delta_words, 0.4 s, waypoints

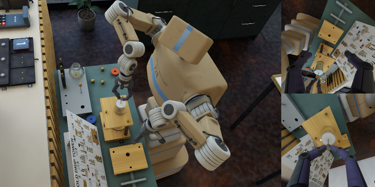R 51 1154 726, -4 98 -17, 96 -1 -27, 7, tips 0 -12 145, 0 12 146. L 156 1119 511, -13 98 13, -72 0 -69, 90, tips 0 54 146, 0 -53 147. Base. Camera 1436, 11 83 55, 99 -13 0

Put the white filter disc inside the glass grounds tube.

R down 33 close 7t500511494i500482492 L open 1t500500500i500500500 B500500500
